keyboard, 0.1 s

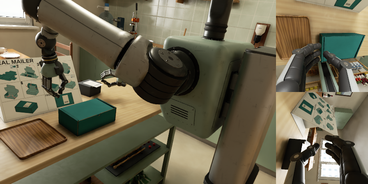R -167 416 1275, -98 0 -22, 3 -99 -16, 14, tips 0 -16 144, 23 17 146, 0 15 146, -23 16 146. L -319 379 891, 14 98 14, 67 -19 71, 6, tips 0 12 144, 23 -11 146, 0 -11 146, -23 -12 146. Base. Camera 1380, 4 35 93, 99 -12 0

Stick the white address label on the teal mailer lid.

R> d2 f17 w7 k3 e4 z4 L> d1 r2 s7 k1 q1 j1 z4
